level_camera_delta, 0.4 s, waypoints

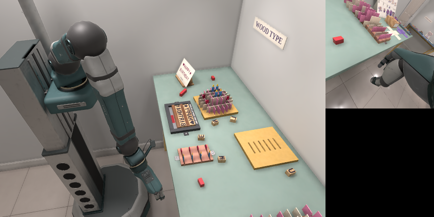R -62 766 390, 10 99 12, 50 5 -86, 23, tips 15 21 124, 15 74 125, 6 43 74. Base. Camera 824, -4 66 75, 100 5 0

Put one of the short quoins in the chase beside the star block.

R589500524506515469501t500500500i500500500m500500499 B500500500
